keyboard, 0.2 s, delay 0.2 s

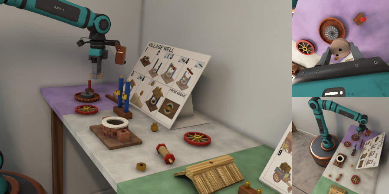R -198 286 1240, 0 100 1, 9 -1 100, 57. Camera 396, 2 29 96, 100 -8 0

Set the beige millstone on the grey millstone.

> a1 f4 s5 e2 x10
